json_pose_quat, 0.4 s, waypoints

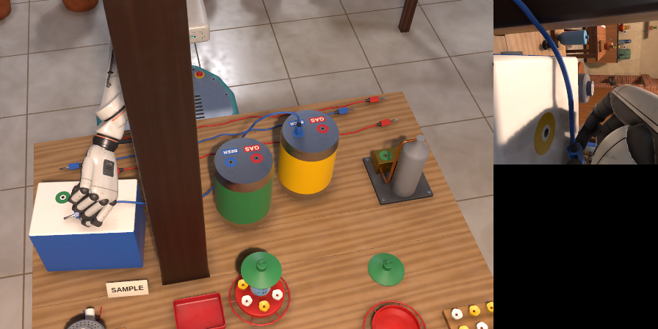R 957 -284 206, 18 -72 -67, 97 24 1, 4, tips 24 49 154, 25 84 155, 9 64 89, -15 61 79, -32 60 72. Base. Camera 1889 -34 1563, -59 13 -79, 19 98 1
{"arm": {"position": [0.957, -0.284, 0.206], "rotation": [0.323, 0.564, 0.718, -0.249], "gripper": 0.004, "thumb": [0.024, 0.049, 0.154], "index": [0.025, 0.084, 0.155], "middle": [0.009, 0.064, 0.089], "ring": [-0.015, 0.061, 0.079], "little": [-0.032, 0.060, 0.072]}, "base": [0.000, 0.000, 0.000]}

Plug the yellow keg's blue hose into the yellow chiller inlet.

{"arm": {"position": [0.956, -0.285, 0.217], "rotation": [0.320, 0.569, 0.717, -0.246], "gripper": 0.000, "thumb": [0.028, 0.075, 0.141], "index": [0.030, 0.062, 0.143], "ring": [-0.015, 0.062, 0.079], "little": [-0.031, 0.060, 0.072]}}
